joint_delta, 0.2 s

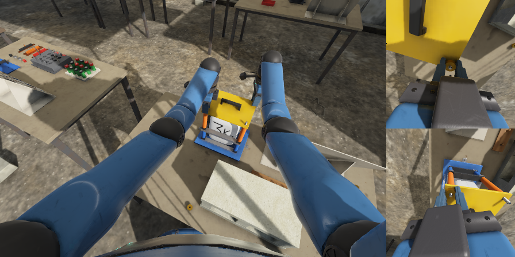R joints 8 55 48 -1 -103 89, 711 -303 292, 0 -1 -100, -99 11 0, 24. L joints -25 59 40 0 -99 -81, 667 -62 290, 1 1 -100, -96 28 0, 26. Torso joints 714. Base. Head 0 54. Camera 103 -1 910, 58 0 -81, 0 -100 0

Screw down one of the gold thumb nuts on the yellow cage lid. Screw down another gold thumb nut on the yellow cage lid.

R501501496500502608476 L501496507498498254474 B500500500
